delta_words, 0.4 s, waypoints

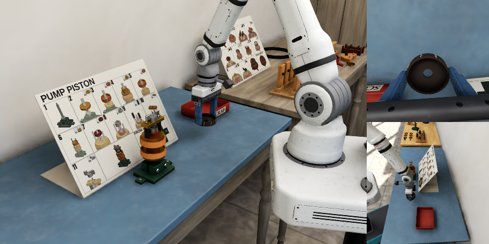R 79 572 1236, 0 100 0, -61 0 -79, 74. Base. Camera 647, 0 43 90, 100 0 0

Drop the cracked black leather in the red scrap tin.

R right 13 up 10 away 145 tipaway 0 close 11 B500500500
